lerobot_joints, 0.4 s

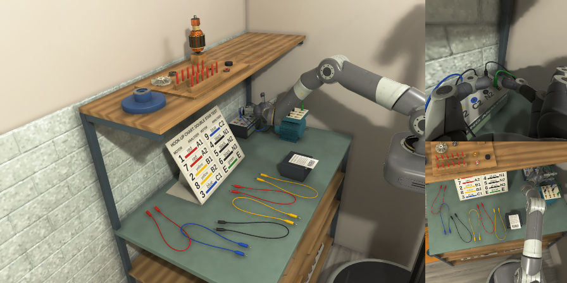R joints 19 70 4 72 54 -56 79, 871 -381 144, 69 -70 -21, -71 -70 0, 21, tips 0 -23 158, 30 121 160, 0 21 160, -30 122 159. Torso joints 848. Base. Camera 160 1200 910, 47 -73 -49, -86 -51 -6
{"j1.pos": 19.3, "j2.pos": 70.0, "j3.pos": 3.9, "j4.pos": 72.4, "j5.pos": 53.7, "j6.pos": -55.7, "j7.pos": 78.7, "grip.pos": 14, "thumb_x.pos": 0.0, "thumb_y.pos": -23.2, "thumb_z.pos": 157.7, "index_x.pos": 30.3, "index_y.pos": 121.0, "index_z.pos": 160.3, "middle_x.pos": 0.0, "middle_y.pos": 20.7, "middle_z.pos": 159.6, "ring_x.pos": -30.3, "ring_y.pos": 122.3, "ring_z.pos": 159.2, "t1.pos": 847.9, "forward.pos": 0.0, "left.pos": 0.0, "turn_left.pos": 0.0}

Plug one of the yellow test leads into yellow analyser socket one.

{"j1.pos": 15.6, "j2.pos": 61.3, "j3.pos": 1.6, "j4.pos": 83.6, "j5.pos": 54.7, "j6.pos": -53.4, "j7.pos": 66.2, "grip.pos": 13, "thumb_x.pos": 0.0, "thumb_y.pos": -23.6, "thumb_z.pos": 158.2, "index_x.pos": 30.3, "index_y.pos": 124.8, "index_z.pos": 156.9, "middle_x.pos": 0.0, "middle_y.pos": 20.6, "middle_z.pos": 159.6, "ring_x.pos": -30.3, "ring_y.pos": 125.1, "ring_z.pos": 156.4, "t1.pos": 847.9, "forward.pos": 0.0, "left.pos": 0.0, "turn_left.pos": 0.0}
